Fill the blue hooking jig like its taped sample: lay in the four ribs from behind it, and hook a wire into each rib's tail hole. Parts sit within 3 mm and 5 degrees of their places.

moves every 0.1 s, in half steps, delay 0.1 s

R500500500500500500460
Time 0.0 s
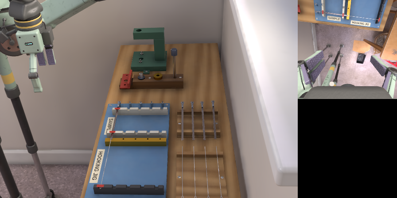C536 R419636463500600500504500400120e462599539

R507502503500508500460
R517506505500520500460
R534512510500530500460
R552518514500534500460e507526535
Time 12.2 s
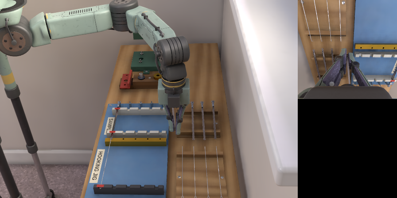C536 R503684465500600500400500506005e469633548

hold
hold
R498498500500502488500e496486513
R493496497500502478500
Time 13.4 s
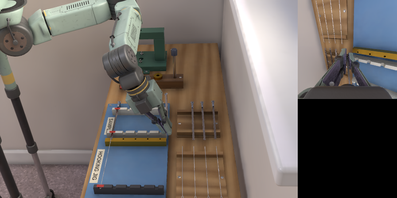C536 R495682461549587498413549509005e467624552

R471504487499502462500
R471506485499502462500
R475506487499502464500
R477506488499502464500e505490454
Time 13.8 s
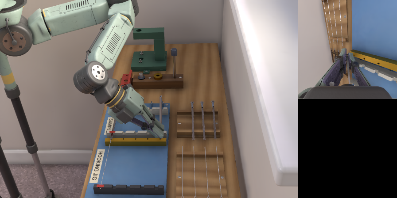C536 R490683458568573496427568510005e467623548

R480508490499502464500
R484508493499502465500
R487512494499502465500
R491512496500502467500
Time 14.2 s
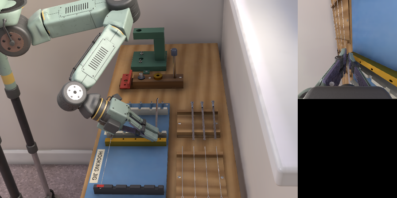C536 R485685456586551494450586510005e469623537

R493512497500502469500
R496510501499502474500
R498506500499500484500
hold
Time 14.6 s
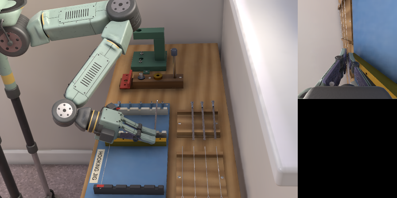C536 R485687456593535493466593510005e469625530

hold
hold
R502504502
R504508499
R504512499
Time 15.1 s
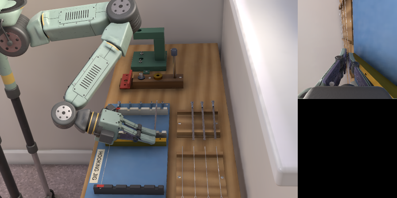C536 R485688456594534493467594510005e469626529

R504510499
R502510500e502498498
R500508500
R500506498
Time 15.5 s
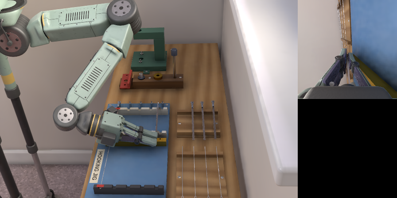C536 R485690456594534493467594510005e470627528

hold
hold
hold
R500500500500500500510
R500500500500500500507
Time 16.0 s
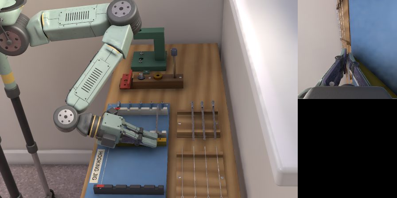C536 R485690456594534493467594510005e470627528

hold
hold
hold
hold
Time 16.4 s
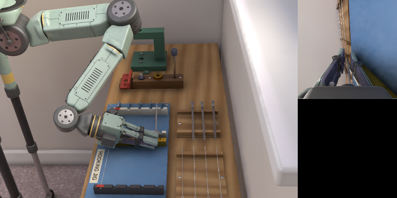C536 R485690456594534493467594510016e470627528

hold
hold
R494498501
R488496500
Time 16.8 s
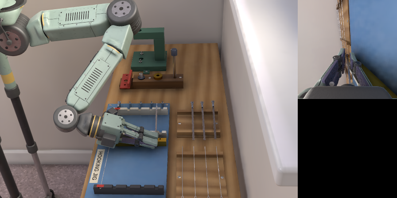C536 R485690456594534493467594510013e470627528

R484492501501500504500
R484490501500500510500
R488482502500498520500
R494476501501498528500
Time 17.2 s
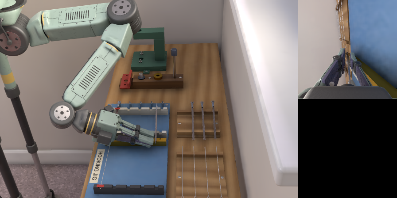C536 R482689456592539493462592510013e470627529

R499468504501498535500
R504468509499496539500e494478562
R508476523500496541500e489482571
R513486536500496543500e487492582
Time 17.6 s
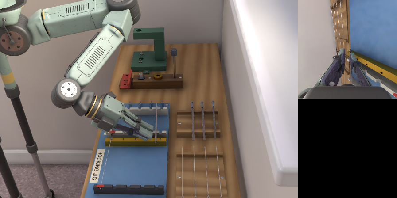C536 R482682458577564496437577509013e468622542

R515492548500498541500e482498587
R518494553500498541500e479506583
R519496557502496540500
R517498556502496540500
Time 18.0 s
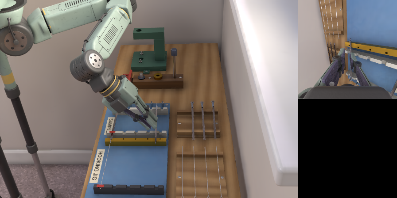C536 R485681468558581497419558508013e465622556

R514500552500496541500
R513502546500498541500
R512504540502498540500
R510508533502496540500
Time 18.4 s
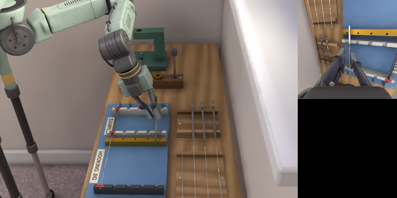C536 R488681479529596499404529506013e461627569

R506512521501496538500e500514502
R504514509501498535500
R505512503501498526500
R502510502501498518500
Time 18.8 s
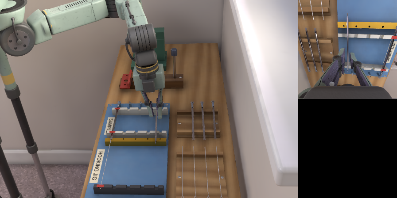C536 R490683482506600499400506505013e461630569

R500506500500498510500
hold
R500500500500500500500
hold
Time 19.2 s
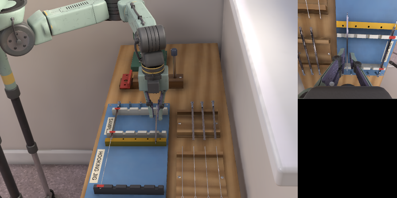C536 R490684482500600499400500504013e462632568

R500502500
R500514500
R500526500
R500526500
R502518500
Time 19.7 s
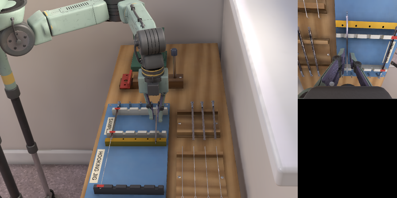C536 R490687482500600500400500504013e462633568

hold
hold
hold
R500500500500500500487
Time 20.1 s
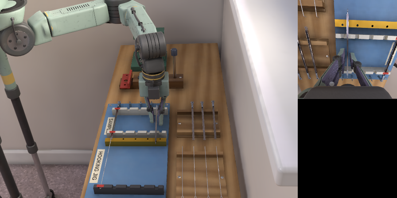C536 R490689482500600500400500504013e462635568

hold
hold
hold
hold
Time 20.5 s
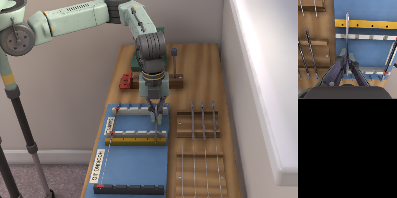C536 R490689482500600500400500504003e462635568

hold
hold
hold
hold
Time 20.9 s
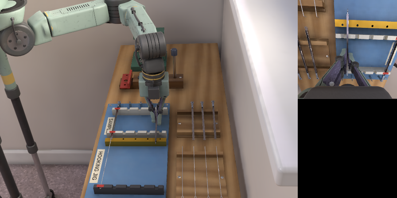C536 R490689482500600500400500504003e462635568

R498496500501500494500
R498492500499500486500
R498490500499500476500
R496492501498502468500e488478523
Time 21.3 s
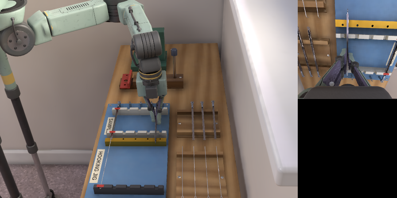C536 R490688482507600500400507504003e462634569

R496496501497502462500
R496496501496502460500
R498498498499500462500
R498500500499500462500
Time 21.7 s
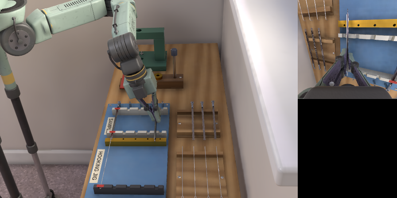C536 R489687482536593498407536504003e459630573

R498502498499502462500
R496502501498502460500
R496502501498502460500
R498502500497502462500e502496491
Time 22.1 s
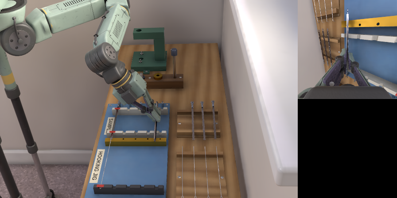C536 R488687482561579496421561505003e459629574

R498504500497502462500
R498504500499500462500
R498506498499500464500
R500506500498500470500
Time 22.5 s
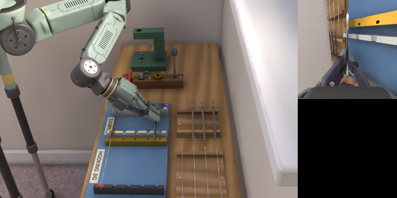C536 R488688482578562494438578504003e460629572

R498508500498502478500
R498508500499502486500e506502487
R500506498500500492500
R500504500
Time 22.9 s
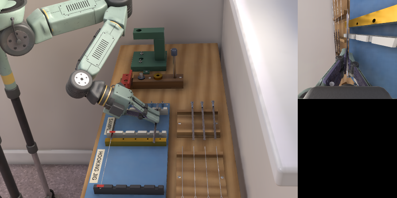C536 R488690482587550493450587504003e462631567

hold
hold
hold
R502500500500500500510
hold
